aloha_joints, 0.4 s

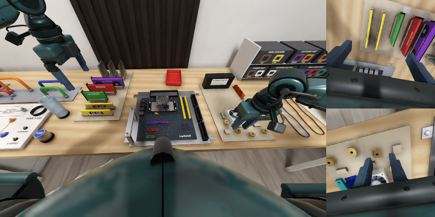R joints 90 79 -95 131 -93 86 -131, 331 -307 49, 1 1 -100, -3 100 1, 34. L joints 107 59 -91 96 101 -103 -50, 460 317 192, 0 0 -100, 100 3 0, 110. Torso joints 282. Base. Head 0 50. Camera 106 0 426, 64 0 -77, 0 -100 0
[1.875, 1.027, -1.591, 1.677, 1.759, -1.791, -0.875, 1.00, 1.576, 1.384, -1.656, 2.278, -1.623, 1.501, -2.280, 0.31, 0.282, 0.000, 0.000, 0.000, -0.002, 0.872]

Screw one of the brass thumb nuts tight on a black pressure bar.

[1.875, 1.026, -1.591, 1.678, 1.759, -1.791, -0.875, 1.00, 1.569, 1.411, -1.657, 2.282, -1.629, 1.500, -2.302, 0.31, 0.282, 0.000, 0.000, 0.000, -0.002, 0.872]
